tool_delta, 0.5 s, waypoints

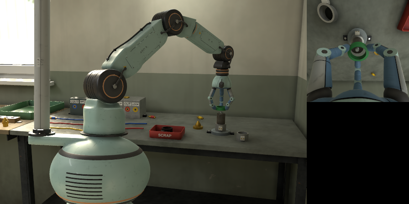R 321 288 1503, -1 100 0, -73 0 68, 46, tips 0 -30 145, 27 16 146, -28 15 145. Base. Camera 422, 0 17 98, 100 0 0

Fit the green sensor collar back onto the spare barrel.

R495501513500499500485t500525488i469481482m532482481 B500500500
